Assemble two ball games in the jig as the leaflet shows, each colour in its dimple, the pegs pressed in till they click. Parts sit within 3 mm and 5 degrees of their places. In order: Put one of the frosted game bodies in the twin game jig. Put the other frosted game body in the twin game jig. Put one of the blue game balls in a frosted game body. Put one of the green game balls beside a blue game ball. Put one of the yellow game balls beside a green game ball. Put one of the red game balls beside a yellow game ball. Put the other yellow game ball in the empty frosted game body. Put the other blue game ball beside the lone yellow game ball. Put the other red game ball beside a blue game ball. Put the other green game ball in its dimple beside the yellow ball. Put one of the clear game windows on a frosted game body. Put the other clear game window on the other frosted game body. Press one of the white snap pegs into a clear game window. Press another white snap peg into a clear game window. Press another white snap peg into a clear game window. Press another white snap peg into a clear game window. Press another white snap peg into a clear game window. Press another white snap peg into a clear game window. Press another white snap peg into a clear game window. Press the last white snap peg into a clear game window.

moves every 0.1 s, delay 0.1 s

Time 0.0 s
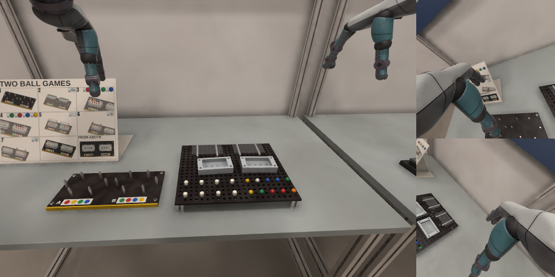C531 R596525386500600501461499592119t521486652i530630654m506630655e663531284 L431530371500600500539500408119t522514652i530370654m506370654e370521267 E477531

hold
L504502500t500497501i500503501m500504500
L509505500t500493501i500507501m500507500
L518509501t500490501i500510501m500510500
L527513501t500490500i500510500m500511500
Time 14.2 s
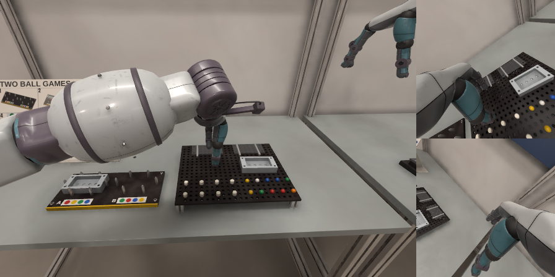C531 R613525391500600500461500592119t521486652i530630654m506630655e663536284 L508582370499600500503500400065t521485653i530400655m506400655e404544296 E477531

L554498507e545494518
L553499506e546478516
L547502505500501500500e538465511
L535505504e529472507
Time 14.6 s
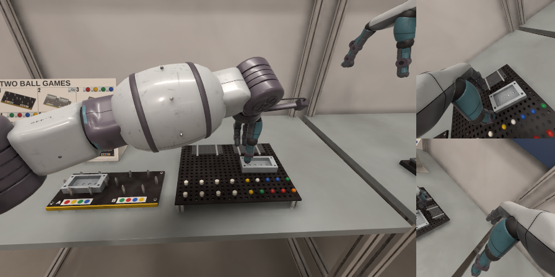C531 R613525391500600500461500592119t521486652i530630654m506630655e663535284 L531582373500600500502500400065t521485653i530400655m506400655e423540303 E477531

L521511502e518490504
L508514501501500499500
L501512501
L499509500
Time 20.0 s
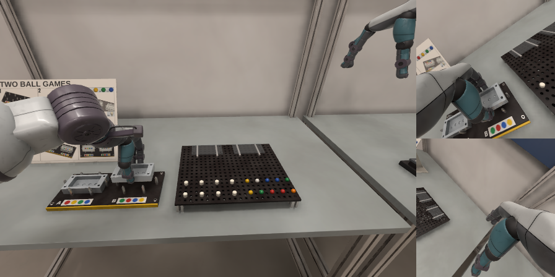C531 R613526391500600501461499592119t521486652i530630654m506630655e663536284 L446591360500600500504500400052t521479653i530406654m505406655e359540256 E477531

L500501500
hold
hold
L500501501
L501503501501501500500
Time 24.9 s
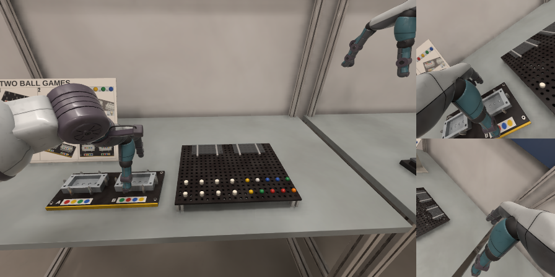C531 R613525391500600501461499592119t521486652i530630654m506630655e663536284 L446590360500600501503501400085t522514652i522371653m508446596e359539257 E477531

L500496500t500493502i500506502m500500499
L504493500t500490501i500509501
L510490500t500489501i500510501
L521490500t500490500i500510500
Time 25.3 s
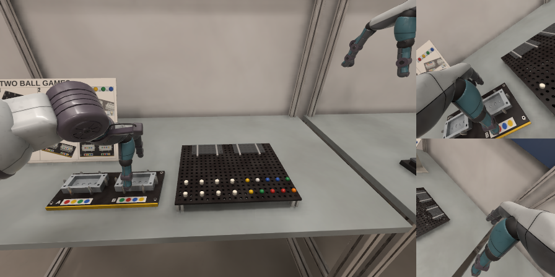C531 R613525391500600501461499592119t521486652i530630654m506630655e663536284 L447588360500600501504501400075t522507654i522377655m508446593e360539257 E477531

L534493500t500490500i500510500e516493521
L546498499500501500500t500490500i500510500e523493528
L553500499500502500500t500491499i500510497e526496531
L556500498500504500500t500491494i501510491e530498533
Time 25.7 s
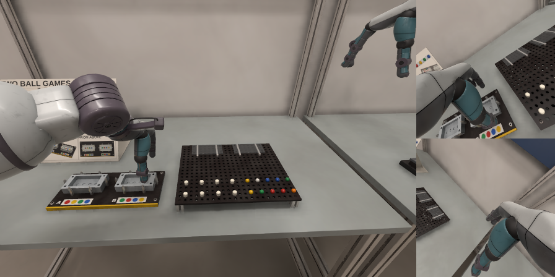C531 R613525391500600501461499592119t521486652i530630654m506630655e663536284 L460586360500600501503501400055t522494654i522391655m508446593e366537265 E477531

L556500498500504500500t501490488i502510486e531499532
L556499499501504500500t502491484i503509484e534499532
L557500499501504500500t502494488i502509490e535500531
L557500498500505500500t501494491i501509495e537499530
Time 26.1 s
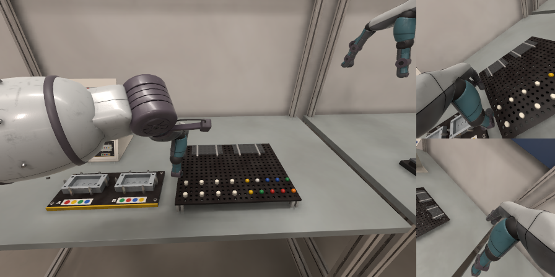C531 R613525391500600501461499592119t521486652i530630654m506630655e663536284 L483586360500600501498501400034t523480642i524406640m508446593e379536278 E477531

L557500498500505499500t500492496i501510499e539497528
L556500499500504499500t500490498i501510500
L556500499501504500500t500491499i501505500
L556500498501504500500i501505500e543499524
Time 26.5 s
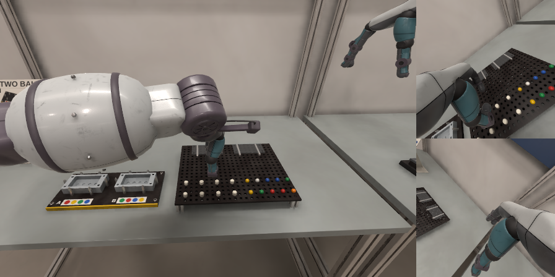C531 R613525391500600501461499592119t521486652i530630654m506630655e663536284 L507586359501600501491501400019t524471634i526418635m508446593e395535290 E477531

L556500498501504499500t500494500i500504500e544499522
L555501498501504499500i500501500e542500519
L554504498501505500500t500500499i500505498m500500499e542502517
L544510499501505500500t500502500i500501500m500500499e535505513
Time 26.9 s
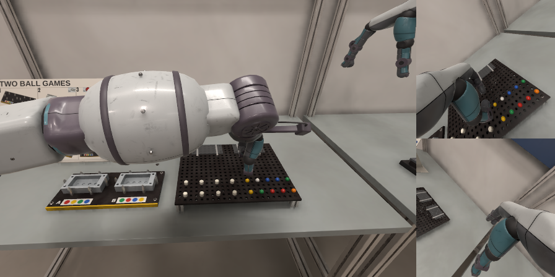C531 R613525391500600500461500592119t521486652i530630654m506630655e663535284 L530586358501600502486502401008t524463634i526423636m508446593e413535300 E477531

L527520499500504499500t500499500m501500500e520512507
L511523500500503499500t500496500m500500501
L502520500t500497499i500502499m500500501
L500513500t501493497i502507497m500500497
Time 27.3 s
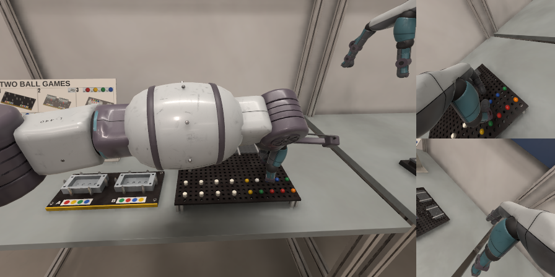C531 R613525391500600501461499592119t521486652i530630654m506630655e663536284 L543593358500600502480502402007t524462633i526424635m509446593e424539303 E477531

L500508500t500501500i500499500m499500500
L500504500t500500501m500500501
hold
hold
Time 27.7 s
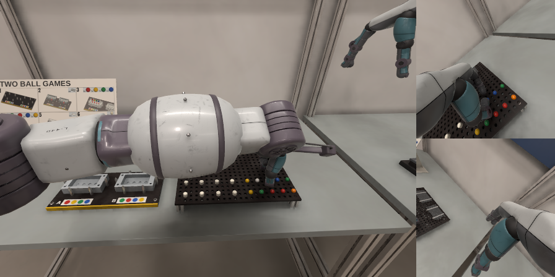C531 R613525391500600501461499592119t521486652i530630654m506630655e663536284 L543597358501600502479502402004t524460633i527425635m508446593e424542304 E477531

hold
L499506500
L499512500
L499513500
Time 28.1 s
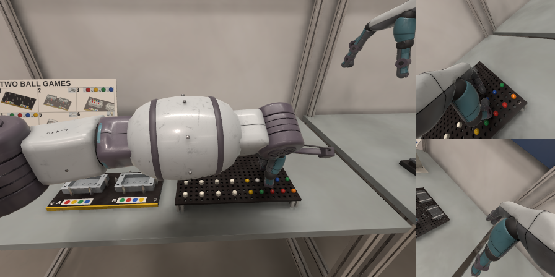C531 R613525391500600501461499592119t521486652i530630654m506630655e663536284 L543598358501600502480502402005t524460633i527424635m509446593e423542304 E477531

L500509500
L500505500e500499500
hold
hold
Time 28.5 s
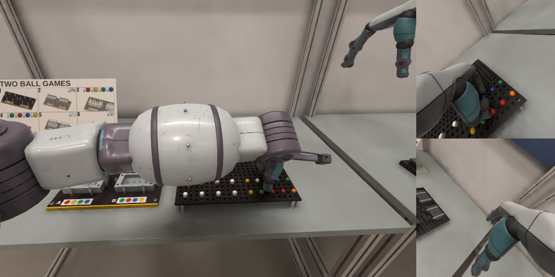C531 R613525391500600501461499592119t521486652i530630654m506630655e663536284 L543601358501600502480502402005t524460633i527424635m509446593e423544303 E477531

hold
Lt500498500i500501500
Lt499494500i500504500
hold
Lt500496500i501504500
Lt501502500i500500501
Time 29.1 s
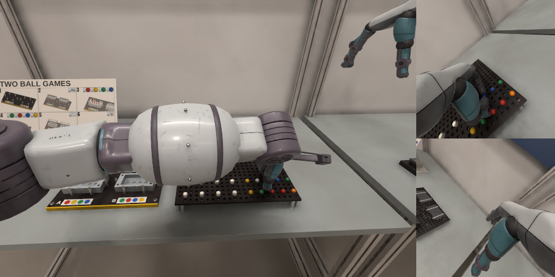C531 R613525391500600501461499592119t521486652i530630654m506630655e663536284 L543602358501600502480502402000t524456633i527427635m509446593e423544303 E477531

Lt501500499i500501499m500500498
Lt500498498i500502498m500501496
L501497500i500502499
L500492500t500497499i500502500m500500496
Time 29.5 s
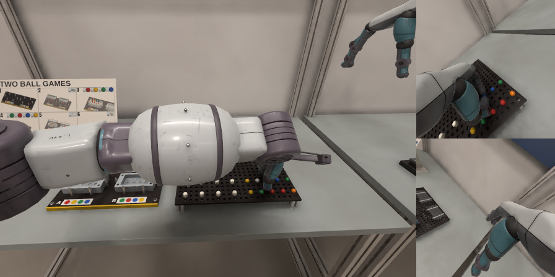C531 R613525391500600501461499592119t521486652i530630654m506630655e663536284 L543602358501600502480502402000t524456633i527428634m509446591e423544303 E477531

L498485500m500500496
L493481500m500500496
L479481501i501503499m500500496
L464486501m500500496e469490489
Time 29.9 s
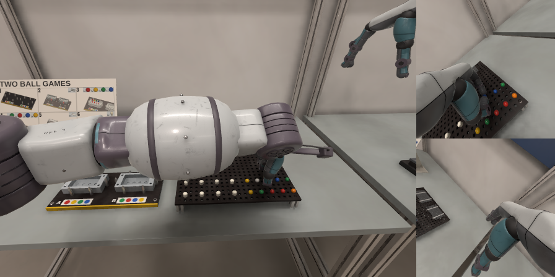C531 R613525391500600501461499592119t521486652i530630654m506630655e663536284 L542596358501600502479502402000t524455632i527428635m509446586e422541303 E477531

L451493501501501500500e457494483
L446497501501502500500m500499498e453499479
L445500501501502499500m500499498e450502475
L446500501501502499500e452502473
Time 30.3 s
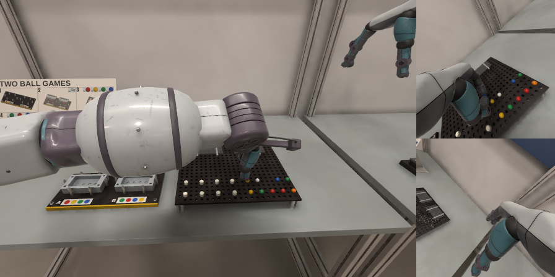C531 R613525391500600501461499592119t521486652i530630654m506630655e663536284 L524592358501600504478504402000t524455633i528428635m509446582e406539296 E477531

L446500501501502500500e454502471
L445500502501502500500e456502469
L445501502501502500500e457502467
L445501501500503500500e461503467
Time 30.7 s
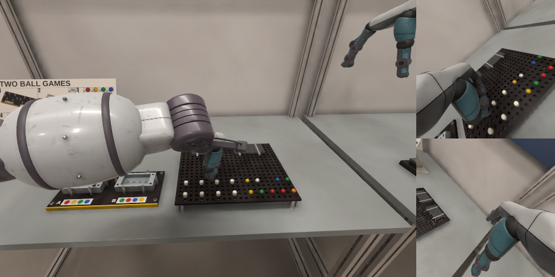C531 R613525391499600501461499592119t521486652i530630654m506630655e663536284 L501592359502600506475506403000t524455633i528428635m509445581e386540284 E477531

L446500501500503500500e462502465
L445500501501502499500e465502464
L445500501501502499500e467501463
L445501501501502500500e469502463
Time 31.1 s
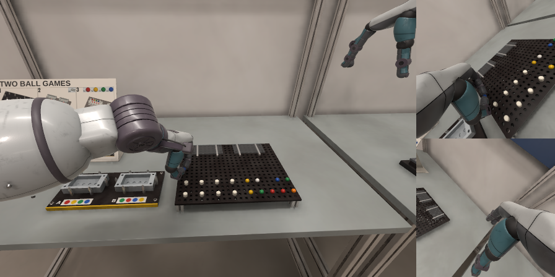C531 R613525391499600501461499592119t521486652i530630654m506630655e663536284 L478592360503600507472508404000t524455633i528428635m509445581e370541270 E477531

L446500502501502500500e473501464
L446500501501502500500e475501464
L445499501501502499500e477501464
L445501501501502499500e479502465
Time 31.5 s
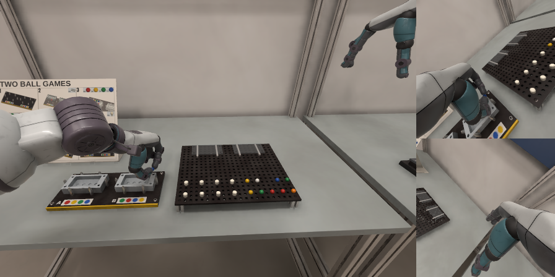C531 R613525391500600501461499592119t521486652i530630654m506630655e663536284 L456592360503600509469509406000t524455633i528428635m509445581e358542254 E477531

L445500502501502499500e482501467
L446500501501502500500e484501468
L446500501501502500500e486502470
L448502501501502500500e488503473
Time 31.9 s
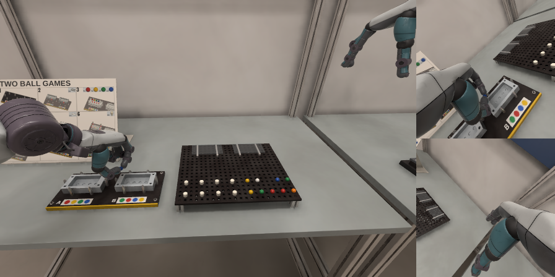C531 R613525391500600501461499592119t521486652i530630654m506630655e663536284 L433592361505599510466511407000t524455633i528428635m509445581e350542240 E477531

L458508501501502500500e491505478
L472513501501502500500e495506487
L486515500
L496515500500501500500
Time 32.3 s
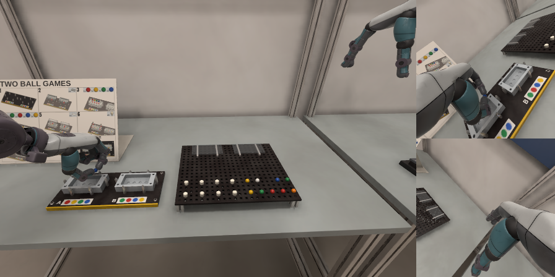C531 R613525391500600501461499592119t521486652i530630654m506630655e663536284 L415595362505599512463513408000t524455633i528428635m509445581e346544231 E477531

L500510500
L501506500
hold
hold
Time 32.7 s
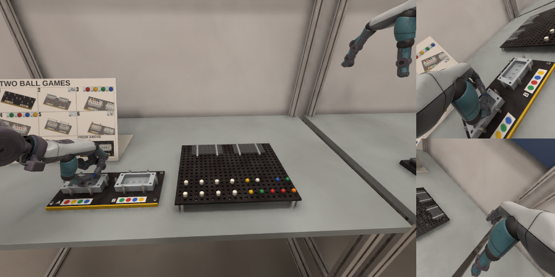C531 R613525391500600501461499592119t521486652i530630654m506630655e663536284 L414599361505599512462513408000t524455633i528428635m509445581e346546230 E477531

hold
L500503500
L499505499501499500500
L499505499
hold
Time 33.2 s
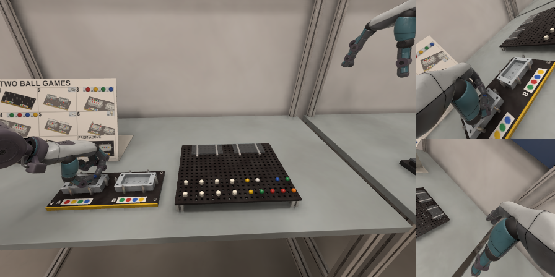C531 R613525391500600501461499592119t521486652i530630654m506630655e663536284 L414600361505599513462514408000t524455633i528428635m509445581e346547230 E477531

hold
hold
L500499500t501499500i500502499
L500498500t499500500i500501500
Lt500501500i500499500
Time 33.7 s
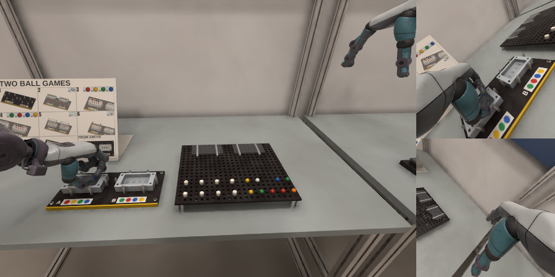C531 R613525391500600501461499592119t521486652i530630654m506630655e663536284 L414601361505599513463514408000t524455633i527428635m509445581e346547230 E477531

hold
Lt500501500i500498500
Lt500502500
Lt500503500i500497500
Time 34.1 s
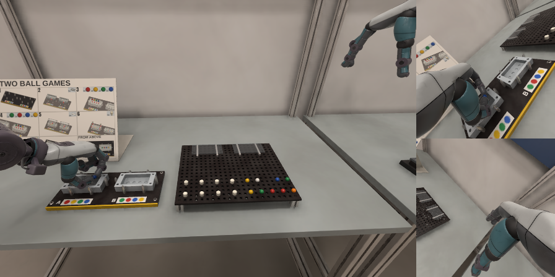C531 R613525391500600501461499592119t521486652i530630654m506630655e663536284 L414600361505599513463514408000t524456633i527427635m509445581e346547230 E477531

Lm500501504
L500497500i499498500m500500507
L500491500m500500508
L502484500m500500507
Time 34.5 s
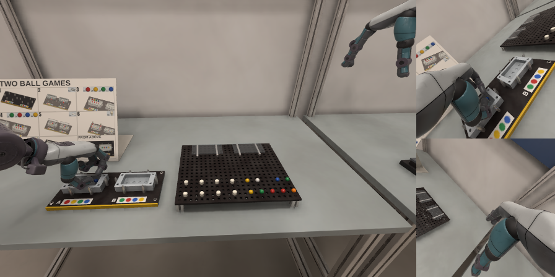C531 R613525391500600501461499592119t521486652i530630654m506630655e663536284 L414600361505599513463514408004t524459633i527424635m509446585e346547230 E477531

L506478499m500500505e501488503
L518478498
L535483496
L549492495499500500500m500500501
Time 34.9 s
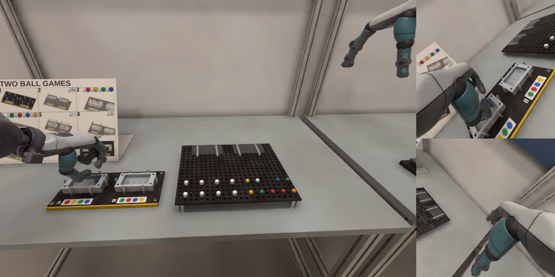C531 R613525391500600501461499592119t521486652i530630654m506630655e663536284 L417592361505599513463514408004t524459633i526424635m509446592e346543231 E477531

L555497494499499500500e512495527
L557499494498498500500e513495529
L556500493498497500500e515496531
L556500494499497500500e517498532
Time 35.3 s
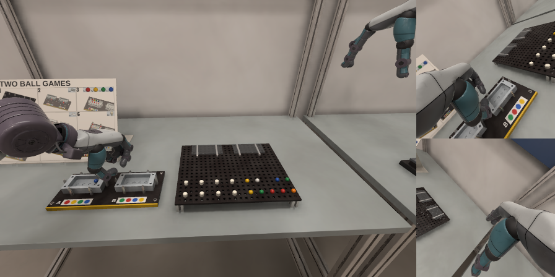C531 R613525391500600501461499592119t521486652i530630654m506630655e663536284 L439590358505599511464512407004t524459633i526424635m509446593e350541241 E477531

L556500494499498501500e520498535
L556499494499498501500e523498537
L556500493498498500500e526499538
L556499494499498500500e527498537
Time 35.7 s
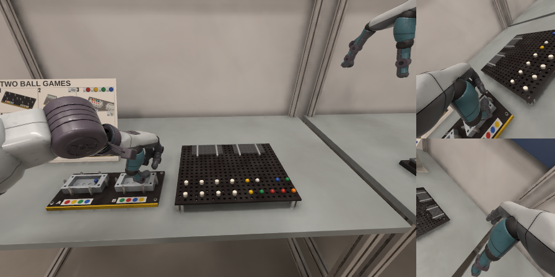C531 R613525391500600500461500592119t521486652i530630654m506630655e663536284 L462590355504599510468510406004t524459633i526424635m509446593e359540255 E477531

L556500494499498500500e531498538
L556500493499498501500e535497539
L556499493498498501500e538497539
L556500494498497500500e540497538
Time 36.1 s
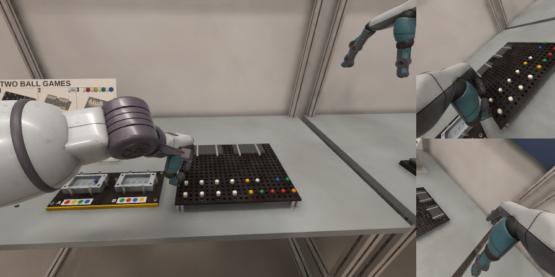C531 R613525391500600501461499592119t521486652i530630654m506630655e663536284 L485590352503600508471508405004t524459633i526424635m509446593e371540271 E477531

L556499494499497500500e542497536
L556500493499498501500e546497535
L556499493499498501500e548496533
L555500494499498500500e549497530
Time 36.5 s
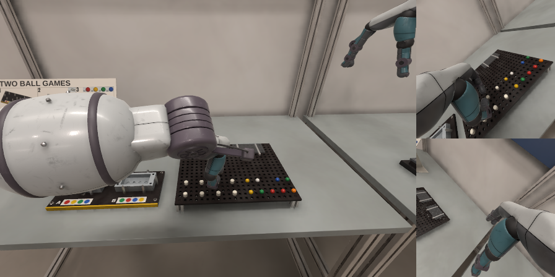C531 R613525391500600501461499592119t521486652i530630654m506630655e663535284 L509590349502600505475506403004t524459633i526424635m509446593e389538287 E477531

L555500494499498500500e548498527
L547504495499498500500e544500522
L535508495499497500500
L521512497499498500500
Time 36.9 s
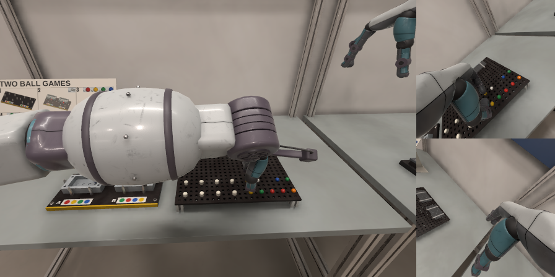C531 R613525391500600500461500592119t521486652i530630654m506630655e663536284 L531591347501600503478503403004t524459633i526424635m509446593e409537298 E477531

L509514499
L501512500500500500500
L499508500
L500504500
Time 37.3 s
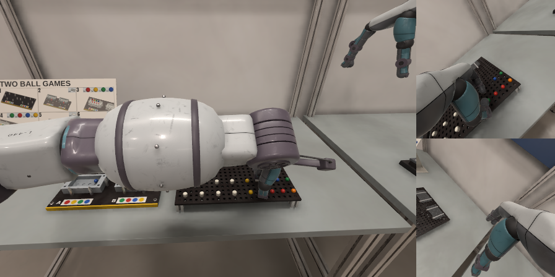C531 R613525391500600501461499592119t521486652i530630654m506630655e663536284 L536596346501600502480502402004t524459633i526424635m509446593e415540300 E477531

hold
hold
hold
L500506500
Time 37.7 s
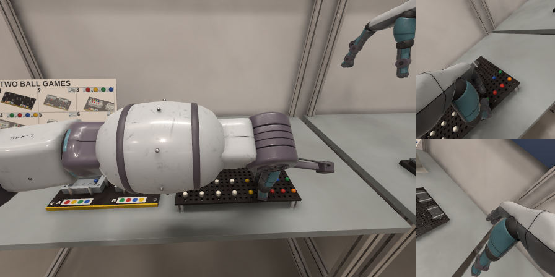C531 R613525391500600501461499592119t521486652i530630654m506630655e663536284 L536597346501600502479502402004t524459633i526424635m509446593e415541300 E477531

L500512500
L500513500e500504500
L500509500
L500505500
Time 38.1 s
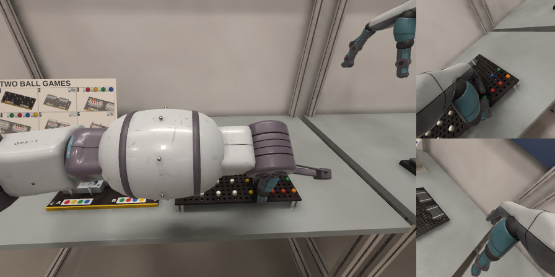C531 R613525391500600501461499592119t521486652i530630654m506630655e663536284 L536601346501600502479502402004t524459633i526424635m509446593e415543300 E477531

hold
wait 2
Lt500497500i500503500
Lt500495500i500504500
Li500504500
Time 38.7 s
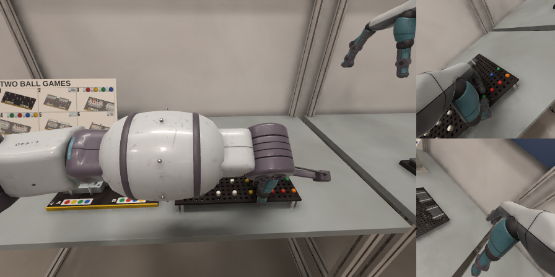C531 R613525391500600501461499592119t521486652i530630654m506630655e663536284 L536602346501600502479503402003t524459633i527424635m509446593e415543300 E477531

Li500504501
Lt500502500i500499500
Lt500500499i500501499m500500499
Lt501498499i500502499m500501496
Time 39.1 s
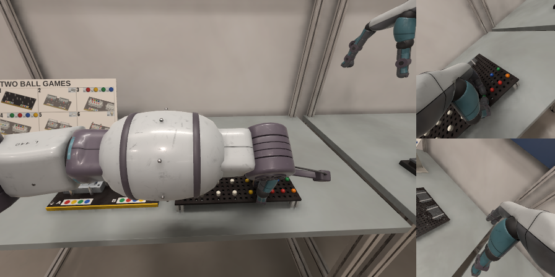C531 R613525391500600501461499592119t521486652i530630654m506630655e663536284 L536601346501600502479503402000t524456633i527428635m509446593e415543301 E477531

hold
L500498500t501497499m500500496
L500495500m500500496
L499489500m500500496
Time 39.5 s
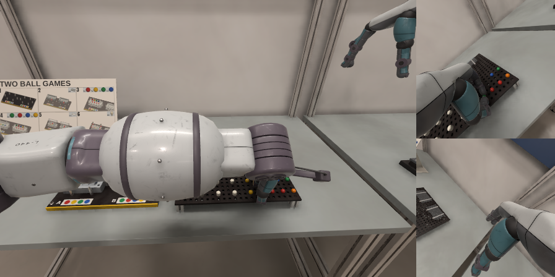C531 R613525391500600501461499592119t521486652i530630654m506630655e663536284 L536601346501600502479502402000t524456633i527429635m509447589e415543300 E477531

L497482501t500499500m500500496
L487480502m500499498
L471483503m500499500e475489489
L457490505e464492483
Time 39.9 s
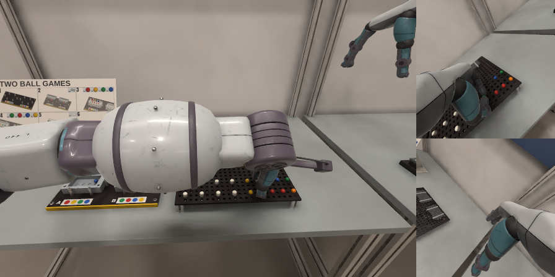C531 R613525391500600501461499592119t521486652i530630654m506630655e663536284 L534595346501600502479503402000t524456633i527428635m509446584e413540300 E477531

L449495506500499500500e457497478
L446499506501499500500e456501475
L446500505501499500500e455501472
L446501506501499500500e456502470
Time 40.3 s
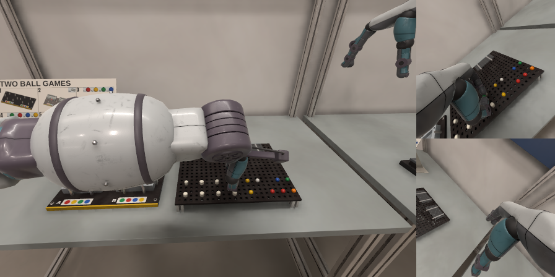C531 R613525391500600501461499592119t521486652i530630654m506630655e663536284 L512592349501600504480504402000t524456633i527428635m509445584e391539288 E477531

L447500506501499500500e459502469
L446501506501499500500e462502468
L446500505501499500500e463501466
L446500505501499500500e466502466
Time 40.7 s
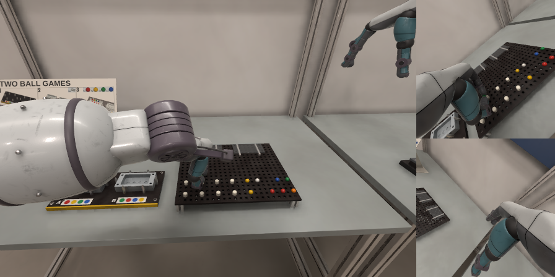C531 R613525391499600501461499592119t521486652i530630654m506630655e663536284 L492592351501600505482505402000t524456633i527428635m509445584e378539278 E477531

L446500506501498500500e467502465
L446501506e470502465
L446500506501499500500t500498499e472501464
L446500506502499500500e474501464
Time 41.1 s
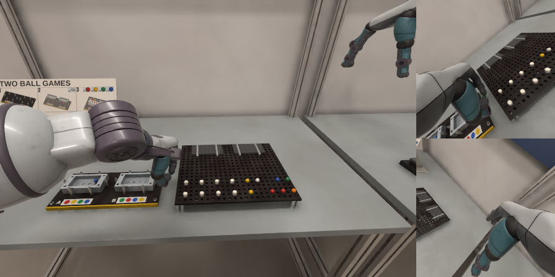C531 R613525391500600501461499592119t521486652i530630654m506630655e663536284 L470592354501600507483507402000t524456633i527429635m509445584e365540263 E477531

L446500506e475501464
L446501506501499500500i500502499e478502465
L446500506501498499500t500497499m500500499e480501465
L446500506502498499500i500503499m500500498e483501467
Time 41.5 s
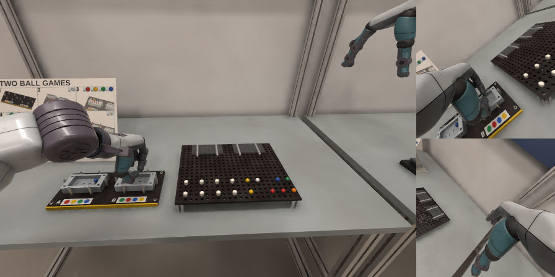C531 R613525391500600501461499592119t521486652i530630654m506630655e663536284 L447592356501600509484509402000t524455633i527429635m509445584e354541249 E477531

L446501505m500499497e484501468
L446501506502499500500e487501471
L447501506t501497499
L455506505501499500500
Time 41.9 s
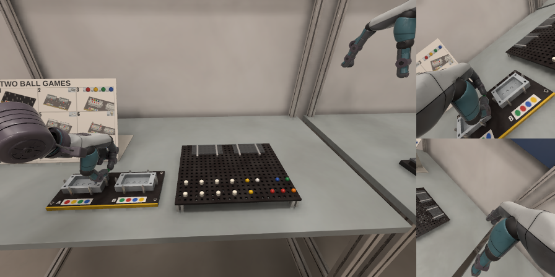C531 R613525391500600501461499592119t521486652i530630654m506630655e663536284 L424592359502599511486512402000t524455633i527429635m509445582e348541236 E477531

L468513503501499500500
L482517502502499500500
L493518501
L499513500t500498499
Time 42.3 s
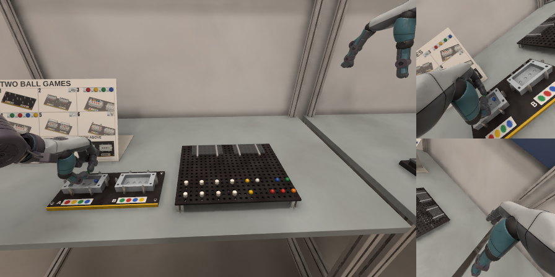C531 R613525391500600501461499592119t521486652i530630654m506630655e663536284 L410597361503599513487513402000t524455633i527429635m509444581e345544229 E477531

L501508500i500502499m500501502
L500504500
Lm500501503
Lt500499500
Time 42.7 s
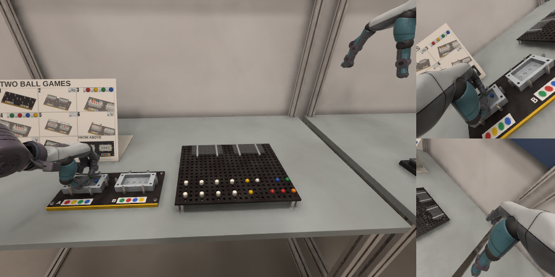C531 R613525391500600501461499592119t521486652i530630654m506630655e663536284 L410601361502599514488514402000t524455633i527429635m509445583e345547229 E477531

hold
hold
L501499499
L501499499499500500500
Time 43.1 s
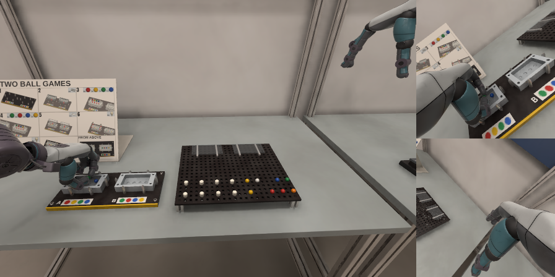C531 R613525391500600501461499592119t521486652i530630654m506630655e663536284 L410601361502599514488514402000t524455633i527429635m509446585e345547229 E477531

Le500496501
hold
hold
hold
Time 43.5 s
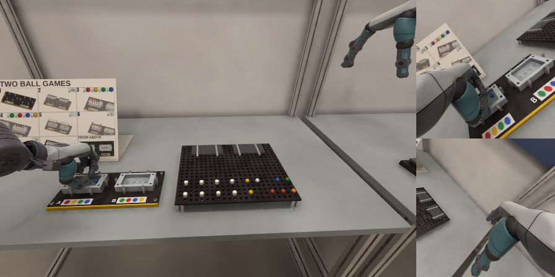C531 R613525391500600501461499592119t521486652i530630654m506630655e663536284 L410601361502599513488513402000t524456633i527429635m509446585e345545229 E477531

L500499500i500501500
Lt501500500i500501500
Lt500501500i500499500
hold
